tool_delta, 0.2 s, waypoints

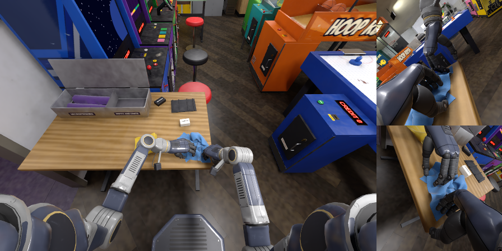R 111 691 304, 3 100 -4, -62 5 78, 40, tips 15 19 124, 21 74 125, 4 74 125, -12 75 122, -28 76 109. L 0 685 335, 36 93 7, -91 37 -17, 34, tips 15 -23 124, 21 -71 126, 4 -71 125, -13 -72 121, -27 -74 109. Base. Head 0 52. Camera 709, 0 79 61, 100 0 0

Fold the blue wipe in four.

R500500500500500499501t500500500i500500500r500500500l500500500 L502524491499500500501t500500501i500500500m500500500r500500500l500500500 B500500500
